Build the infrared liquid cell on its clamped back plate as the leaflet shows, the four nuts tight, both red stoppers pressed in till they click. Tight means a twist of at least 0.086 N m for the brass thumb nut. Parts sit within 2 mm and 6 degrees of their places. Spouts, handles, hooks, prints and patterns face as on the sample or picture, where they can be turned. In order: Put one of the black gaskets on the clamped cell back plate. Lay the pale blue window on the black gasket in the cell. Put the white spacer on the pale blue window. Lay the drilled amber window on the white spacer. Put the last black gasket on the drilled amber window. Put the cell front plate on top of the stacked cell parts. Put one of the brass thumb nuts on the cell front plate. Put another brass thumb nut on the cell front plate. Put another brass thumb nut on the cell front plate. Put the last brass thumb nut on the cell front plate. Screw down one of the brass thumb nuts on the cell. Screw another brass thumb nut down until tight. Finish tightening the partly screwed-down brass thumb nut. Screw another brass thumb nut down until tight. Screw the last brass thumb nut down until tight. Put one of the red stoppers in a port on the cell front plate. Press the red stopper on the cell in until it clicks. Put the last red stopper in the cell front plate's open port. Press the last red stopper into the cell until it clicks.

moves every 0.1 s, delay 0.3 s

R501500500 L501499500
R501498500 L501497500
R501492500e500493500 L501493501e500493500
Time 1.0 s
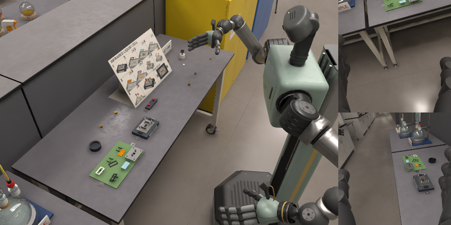C542 R543698582449508415415504552126t500425645i523574647m500574647r477574647e635745642 L556719382427549548564522574126t500576645i523426647m500426647r477426647e670708385

R501485501e500485500 L500486501e500486500
R501480501e500480500 L500480500e500480500
R500475500e498477501 L501474500e499478499
R500473500e498476502 L501473500e499477499
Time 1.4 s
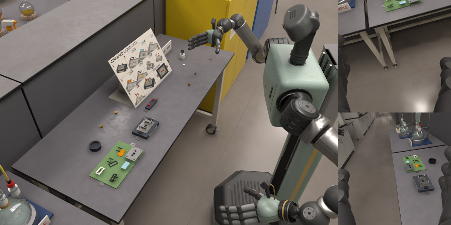C542 R543696581449508415415504552126t500425645i523574647m500574647r477574647e634744642 L556717382427550548564522574126t500576645i523426647m500426647r477426647e670706385

R501477500e500478501 L501477500e500478500
R501479501e500480500 L500479501e500479500
R501480500e500481499 L501480501e500480500
R501479500e500479500 L501478500e500479500
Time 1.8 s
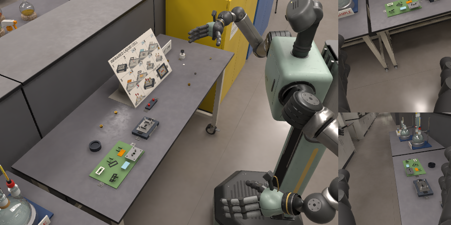C542 R543685582449508415415505552126t500425645i523574647m500574647r477574647e634734643 L556706382427550548564522574126t500576645i523426647m500426647r477426647e670697384

R501479500e501479500 L501478500e500479500
R501479501e500480500 L500479500e500480500
R501479501e500480500 L500480500e500480500
R500480500e500480500 L501480500e500480500
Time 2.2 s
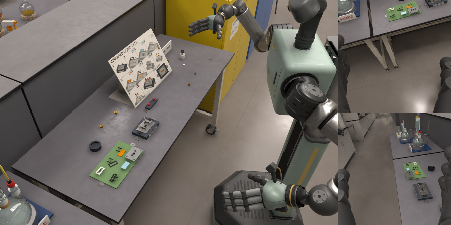C542 R543676581449508415415504552126t500425645i523574647m500574647r477574647e634725643 L556697382427550548564522574126t500576645i523426647m500426647r477426647e670688384

R500481500e501480499 L501480501e501480501
R501484500e503482498 L501483501e501481501
R501490501e503488497 L501490500e501487501
hold
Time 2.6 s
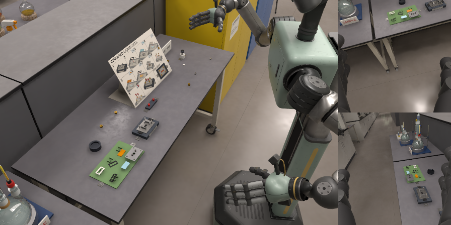C542 R543668581449508415415504552126t500425645i523574647m500574647r477574647e634716643 L556688382427550548564522574126t500576645i523426647m500426647r477426647e670679384

hold
hold
R501499500
hold
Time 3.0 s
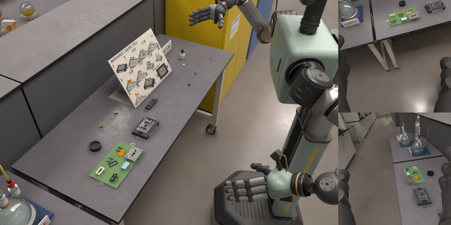C542 R543664582449508415415504552126t500425645i523574647m500574647r477574647e635710642 L556685382427549548564522574126t500576645i523426647m500426647r477426647e670673385

B502501500
B510503500
B523507500
B537511501
B548514501
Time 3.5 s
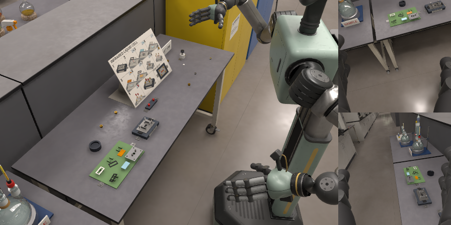C542 R543664581449508415415504552126t500425645i523574647m500574647r477574647e633711642 L556685382427549548564522574126t500576645i523426647m500426647r477426647e668673384

B555516501
B558518501
B556517501
B553516501
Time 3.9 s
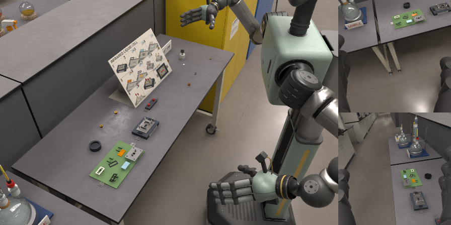C542 R529664578449508414414504552126t500425645i523574647m500574647r477574647e619710639 L542684379427549547563522574126t500576645i523426647m500426647r477426647e655673381

B545514500
B534510500
B523506500
hold
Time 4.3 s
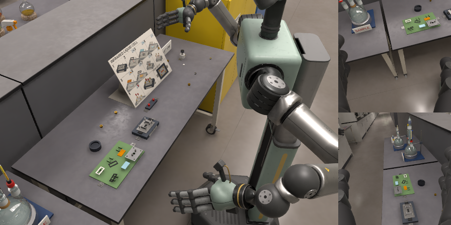C542 R502664572449508414414505551126t500425645i523574647m500574647r477574647e594711633 L516685373427550547563522574126t500576645i523426647m500426647r477426647e630673376

hold
hold
hold
hold
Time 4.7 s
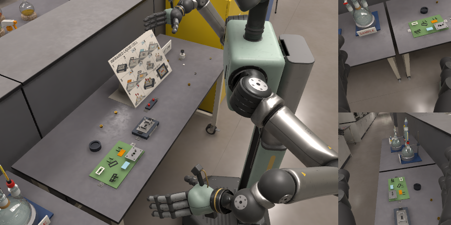C542 R490665569449508414414505551126t500425645i523574647m500574647r477574647e583711630 L504685370427550547563522574126t500576645i523426647m500426647r477426647e620673374

hold
hold
hold
hold
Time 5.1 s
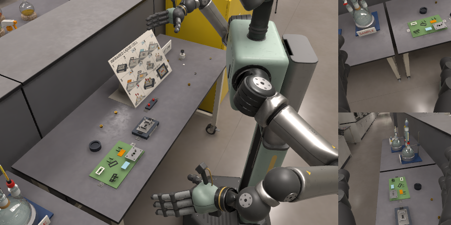C542 R493664570449508414414504551126t500425645i523574647m500574647r477574647e583711631 L507685371427549547563522574126t500576645i523426647m500426647r477426647e620673374

hold
Li500495498r500495498
Li500487494r500487494
Li500477487r500477487
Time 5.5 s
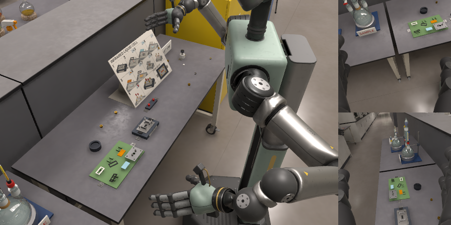C542 R492664570449508414414504551126t500425645i523574647m500574647r477574647e583711631 L506685371427549547563522574126t500576645i523426647m500426647r477426647e620673373

hold
Li500484489r500484489
Li500491492r500491492
Li500494495r500494495
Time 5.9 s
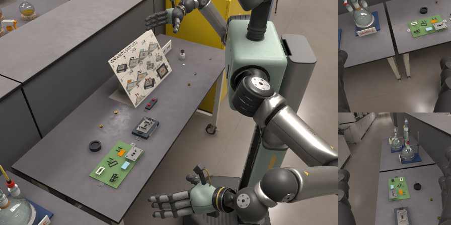C542 R492664570449508414414504551126t500425645i523574647m500574647r477574647e583711631 L506685371427550547563522574126t500576645i523410639m500426647r477410639e620673373

hold
R501500501 L500500501499501500500t500498500m500502500
R503500507500502500500 L498503504495503502500t500495500m500505500
R505499515500505500500 L494508508490506504500t500492500m500508500
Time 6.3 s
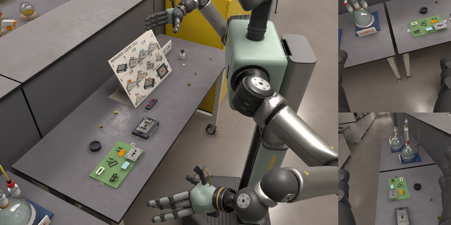C542 R492664570449508414414504551126t500425645i523574647m500574647r477574647e583711631 L506685371427549547563522574126t500576645i523398629m500426647r477398629e620673373

R508499524500508500500 L490513514482511507500t500490500m500510500
R510499531500511500500 L487517518475516510500t500489500m500511500
R510500534500513500500 L485520521470521511500t500491500m500511500
R509500532500512500500 L483521522468524512500t500493500m500511500e488492491
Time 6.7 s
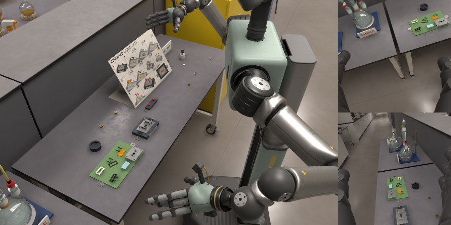C542 R493664573446508416416505554126t500425645i523574647m500574647r477574647e585712630 L504687372428551547566529569122t500571645i523397629m500431647r477397629e620673373

R507500525500509500500 L482523522468526512500t500494500m500511500e485492490
R505500517500505500500 L483522521468526512500t500494500m500511500e485490490
R503499509 L483522521468527511500t500493499m500511496e481490489
L484521522469528511500t500492499m500511491
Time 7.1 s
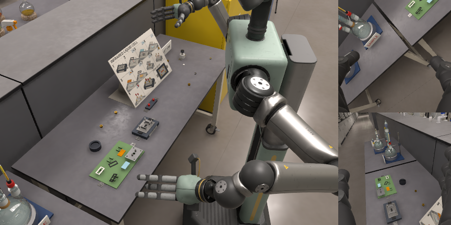C542 R496664587432508427427504568126t500425645i523574647m500574647r477574647e592715626 L498695381433560544573563527098t500560646i523397629m500444647r477397629e616670370

L484521521470530510500t500492499m500511487
L484521521470531510500t500492498m500510487
L484520520472531510500t500491495m500504493
L485520520473532509500t500491492m500503496e465495487
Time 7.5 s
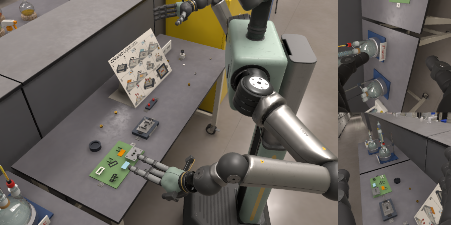C542 R497664592429508430430504572126t500425645i523574647m500574647r477574647e593715625 L490705390439569539560573466077t500553645i523397629m500459643r477397629e608665365

L484520521473533508500t500490490
L484519520474533508500t500492489
L485520520475534507500t500496494
L486520520476535506500t500498496
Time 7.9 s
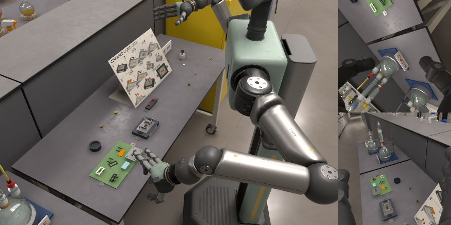C542 R497664592429508430430504572126t500425645i523574647m500574647r477574647e593715625 L483715399447577535521552417058t500543641i523397629m500467632r477397629e594661359

L486519520477536506500t500498497
L485519520478537506500t500498500m500502500
L486520520479537505500t500497502i500502502m500509498r500502502
L485520520480538504500t500499500i500501500m500501500r500501500
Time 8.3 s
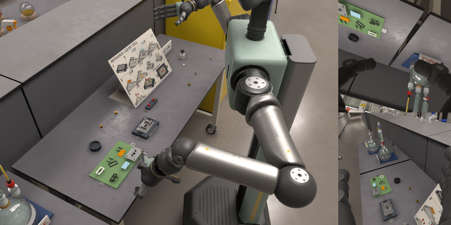C542 R497664592429508430430504572126t500425645i523574647m500574647r477574647e593715625 L475724407455585529469516406049t500535631i523397629m500469631r477397629e575659356

L485520520481538503500m500498500
L485520520481539503500t500500498i500499499r500499499
L485520521482540503500i500496496r500496496e452504515
L485519520484540502500i500496496r500496496
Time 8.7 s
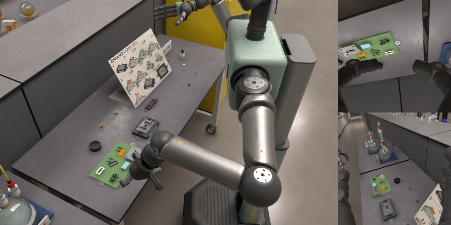C542 R497664592429508430430504572126t500425645i523574647m500574647r477574647e593715625 L469733415464590524423486438041t500532631i523398630m500473630r477398630e555660357

L485520520484541501500i500496496r500496496
L485522521485541500500i500498498r500498498
L484522521487542500500
L484521521488542499500
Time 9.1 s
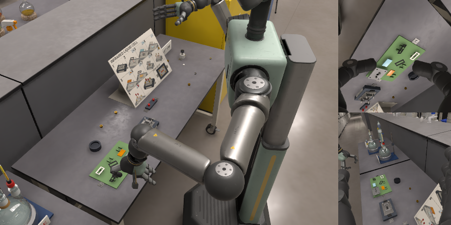C542 R497664592429508430430505572126t500425645i523574647m500574647r477574647e593715625 L461742424473595518404474497046t500532629i523400632m500469630r477400632e534662363

L484521521489542498500e460502533
L483522522490542498500e462502536
L482523522491543497500i500497498e463503540
L484523522492542496500r500497498e465504543
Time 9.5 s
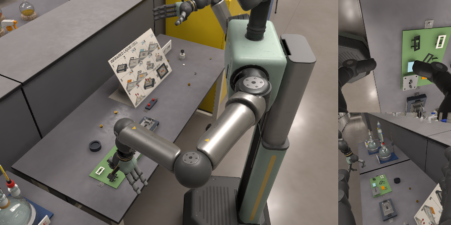C542 R497664592429508430430504572126t500425645i523574647m500574647r477574647e593715625 L454752433484598511422480559046t500532629i523401632m500469630r477401632e516665374

L484520521494539497500i500496496
L486517518495534497500r500496496
L489514513497525497500i500498498
L493509509498515498500r500498498
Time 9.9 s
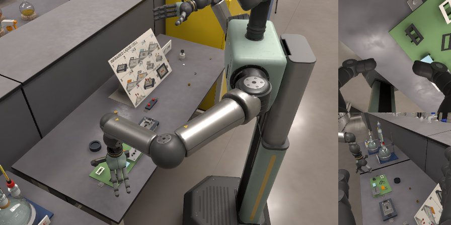C542 R497664592429508430430505572126t500425645i523574647m500574647r477574647e593716625 L445763444495600503479496598046t500532629i523400631m500469630r477400632e497666395

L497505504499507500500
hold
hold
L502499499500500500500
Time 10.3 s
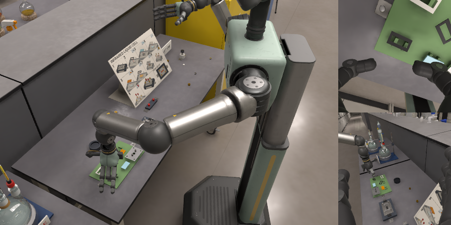C542 R497664592429508430430505572126t500425645i523574647m500574647r477574647e593716625 L441769449500600500511500599046t500532629i523397629m500469630r477398629e491668405

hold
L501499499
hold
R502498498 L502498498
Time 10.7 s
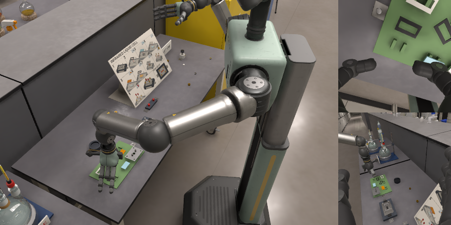C542 R497664592429508430430504572126t500425645i523574647m500574647r477574647e593716625 L441769449500600499513501599046t500532629i523397629m500469630r477397629e491668405

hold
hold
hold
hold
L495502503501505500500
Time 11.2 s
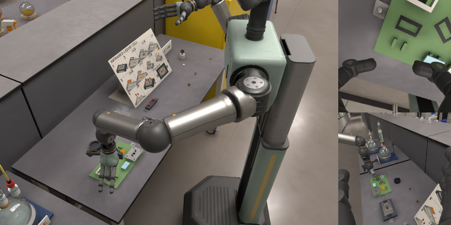C542 R497664592429508430430505572126t500425645i523574647m500574647r477574647e593716625 L441769449500600499513501599046t500532629i523397629m500469630r477397629e491668405

L489506508501511500500
L484512512500518500500
L483517513500522500500
L488518510500518500500
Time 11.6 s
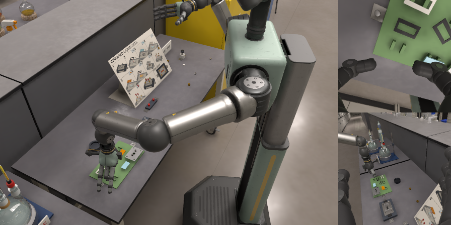C542 R497664592429508430430504572126t500425645i523574647m500574647r477574647e593716625 L439769450500600500518500598046t500532629i523397629m500469630r477397629e491668406

L495515504500511501500
L499508500
L501502499
hold
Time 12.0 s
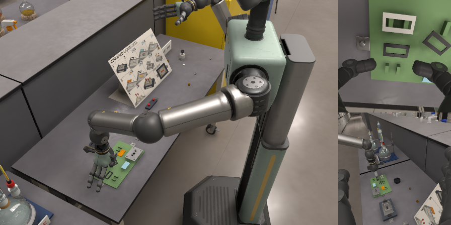C542 R497664592429508430430505572126t500425645i523574647m500574647r477574647e593716625 L433777455501600500543500590046t500532629i523397629m500469630r477397629e487671417

L501499499500500500500
hold
hold
L502501499
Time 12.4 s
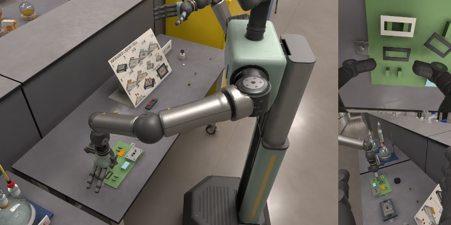C542 R497664592429508430430504572126t500425645i523574647m500574647r477574647e593716625 L433778455500600500545500589046t500532629i523397629m500469630r477397629e487672418

L502503499
L502505499
L501505499
L501504499
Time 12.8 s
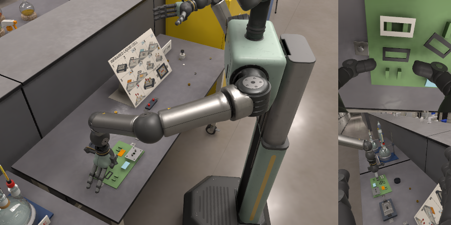C542 R497664592429508430430505572126t500425645i523574647m500574647r477574647e593716625 L433779455500600500545500589046t500532629i523397629m500469630r477397629e487672418

L501504499
L501504499
L501504499
L501504499
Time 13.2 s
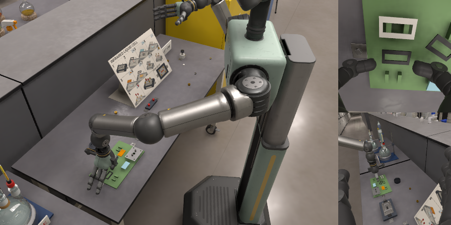C542 R497664592429508430430505572126t500425645i523574647m500574647r477574647e593716625 L433781455500600500545500589046t500532629i523397629m500469630r477397629e487673419

L501504499
L501504499
L501503499
L501499499
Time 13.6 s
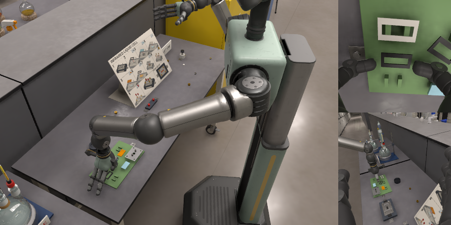C542 R497664592429508430430505572126t500425645i523574647m500574647r477574647e593716625 L433783455500600500545500589046t500532629i523397629m500469630r477397629e487674419

hold
hold
hold
hold
hold
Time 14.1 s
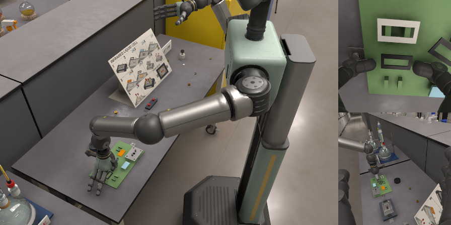C542 R497664592429508430430505572126t500425645i523574647m500574647r477574647e593716625 L433784455500600500545500589046t500532629i523397629m500469630r477397629e487675420

Lt500497500m500501500
Lt500494500m500504500
Lt500493500m500505500
Lm500505500
Lt500496500m500505500
Lm500505500
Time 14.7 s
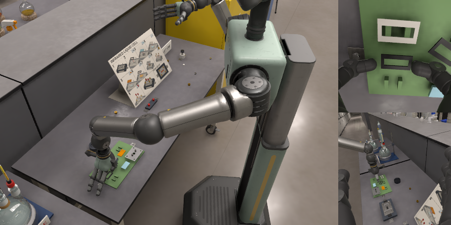C542 R497664592429508430430505572126t500425645i523574647m500574647r477574647e593716625 L433784455500600500545500589041t500530629i523397629m500471630r477397629e487675420

Lt500502500m500501500
L502500499t500500499i500503503m500504499r500503503
Li500506505m500504498r500506505
Lt500497499i500506505m500505498r500506505
Li500506505r500506505
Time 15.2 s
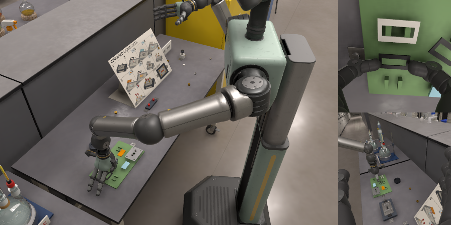C542 R497664592429508430430505572126t500425645i523574647m500574647r477574647e593716625 L433783455500600500545500589034t500527629i523397629m500475631r477397629e487675420

Li500506505r500506505
Li500506505r500506505
L501498499i500506504r500506504
L501497499i500502502r500502502
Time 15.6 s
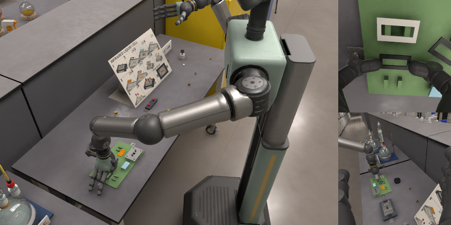C542 R497664592429508430430505572126t500425645i523574647m500574647r477574647e593716625 L433784455500600500545500589034t500527629i523403634m500475630r477403634e487675419

L500495499
L500494499i500502501r500502501
L501493500i500501501r500501501
L501494500
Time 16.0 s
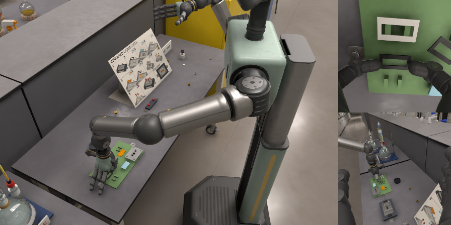C542 R497664592429508430430505572126t500425645i523574647m500574647r477574647e593716625 L433783455500600500545500589034t500527629i523409638m500475630r477409638e487675419

L501495499i500501501r500501501
Li500499499r500499499
hold
hold
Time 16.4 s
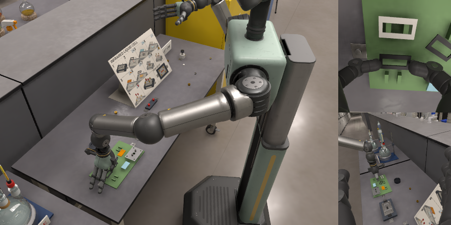C542 R497664592429508430430505572126t500425645i523574647m500574647r477574647e593716625 L433781455500600500545500589034t500527629i523409639m500475630r477409639e487673419

L502492499
L504485498
L514487492
L524495487500499500500
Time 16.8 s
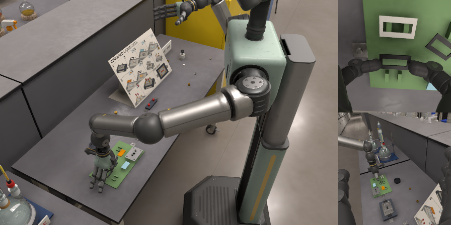C542 R497664592429508430430505572126t500425645i523574647m500574647r477574647e593716625 L433780455500600500545500589034t500527629i523412641m500475630r477412641e487673418

L520504489
L509511495
L503510498
hold
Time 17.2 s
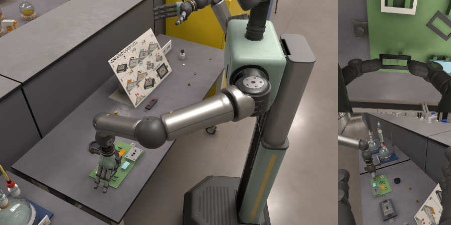C542 R497664592429508430430505571126t500425645i523574647m500574647r477574647e593716625 L440776451499600500544501590034t500527629i523412641m500475630r477412641e489670410

hold
hold
L502499499
L501501499
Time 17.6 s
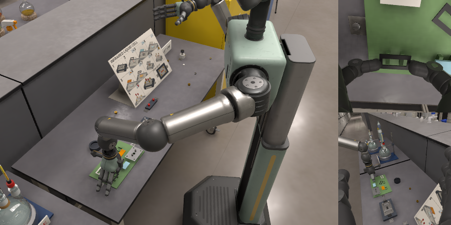C542 R497664592429508430430505572126t500425645i523574647m500574647r477574647e593716625 L441780451500600500544500590034t500527629i523412641m500475630r477412641e490672409

L501502499
L501503499
L501503499
L501503499
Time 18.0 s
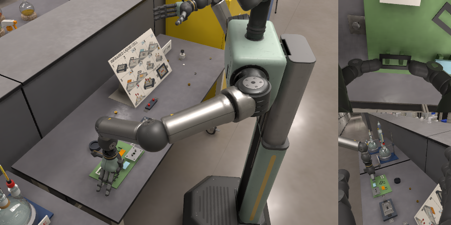C542 R497664592429508430430504572126t500425645i523574647m500574647r477574647e593716625 L441780451500600500544500590034t500527629i523412641m500475630r477412641e490672409

L501503499
hold
L501499499
hold
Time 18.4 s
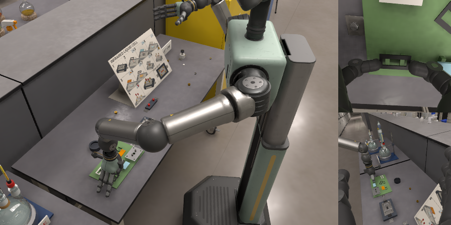C542 R497664592429508430430505572126t500425645i523574647m500574647r477574647e593716625 L441781451500600500544500590034t500527629i523412641m500475630r477412641e490673410

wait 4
Lm500504499
Lt500499500i500498499m500502500r500498499
L501499500t500501500i500499500m500499500r500499500
hold
Lt500502500
Lt500503500i500497498m500498500r500497498
Lt500505500i500493495m500495500r500493495
Li500489492m500495500r500489492
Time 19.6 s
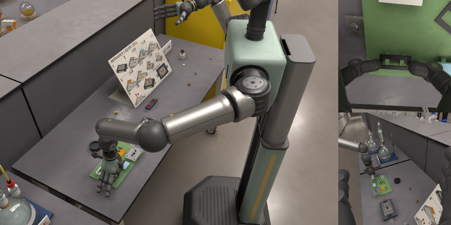C542 R497664592429508430430505572126t500425645i523574647m500574647r477574647e593716625 L441781451500600500544500590035t500527629i523412641m500475630r477412641e490673410

Li500492494r500492494
Li500495496m500498500
Li500495496r500495496
Li500494495r500495495
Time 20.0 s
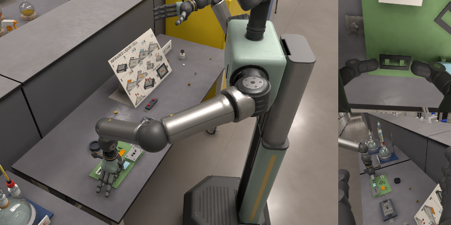C542 R497664592429508430430505572126t500425645i523574647m500574647r477574647e593716625 L441781451500600500544500590042t500531629i523408638m500471630r477408638e490673410

Lr500495495
hold
L501499499i500498498
L501498499i500499499
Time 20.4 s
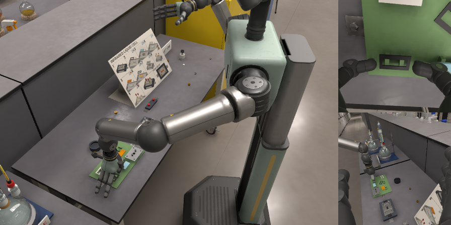C542 R497664592429508430430505572126t500425645i523574647m500574647r477574647e593716625 L441781451500600500544500590045t500532629i523401632m500469630r477401632e490673410

L501497499t500497500m500501500
L501495499500497500500t500493500m500504500
L501492499500494500500m500505500
L501493499500485500500m500505500
L501495499500474500500t500496500m500505500
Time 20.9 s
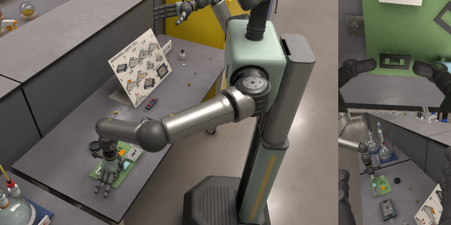C542 R497664592429508430430505572126t500425645i523574647m500574647r477574647e593716625 L441781451500600500544500590045t500532629i523399630m500469630r477402633e490672409

L501497499500465500500m500505500
L501497499500461500500
L501498500500458500500t500501499m500501500
L501497500500458500500t500499498i500501501m500504498r500498498
